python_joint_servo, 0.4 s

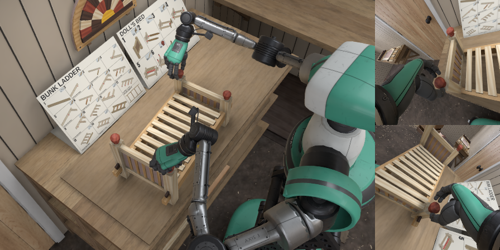R joints 67 31 -35 39 82 -93 -82, 592 -303 214, 0 0 -100, 18 98 0, 39, tips 15 20 124, 24 73 125, 6 74 126, -10 40 65, -21 39 60. L joints 81 49 -80 124 48 -100 94, 449 146 280, 1 0 -100, -91 -42 -1, 40, tips 16 -19 124, 24 -74 125, 6 -74 125, -10 -40 66, -21 -39 59. Torso joints 371. Base. Camera 184 659 1320, 21 -54 -82, -93 -36 0
right.servo_j([1.174, 0.544, -0.619, 0.677, 1.432, -1.615, -1.431])
right.gripper.move(0.039)
right.move_thumb(0.015, 0.020, 0.124)
right.move_index(0.024, 0.073, 0.125)
right.move_middle(0.006, 0.074, 0.126)
right.move_ring(-0.010, 0.040, 0.065)
right.move_little(-0.021, 0.039, 0.060)
left.servo_j([1.421, 0.855, -1.394, 2.164, 0.843, -1.746, 1.643])
left.gripper.move(0.040)
left.move_thumb(0.016, -0.019, 0.124)
left.move_index(0.024, -0.074, 0.125)
left.move_middle(0.006, -0.074, 0.125)
left.move_ring(-0.010, -0.040, 0.066)
left.move_little(-0.021, -0.039, 0.059)
torso.move(0.371)
base.move(0.000, 0.000, 0.000)

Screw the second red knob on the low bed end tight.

right.servo_j([1.238, 0.496, -0.643, 0.550, 1.415, -1.657, -1.557])
right.move_middle(0.007, 0.074, 0.125)
right.move_little(-0.022, 0.039, 0.059)
left.servo_j([1.417, 0.811, -1.393, 2.135, 0.843, -1.824, 1.722])
left.move_ring(-0.010, -0.040, 0.065)
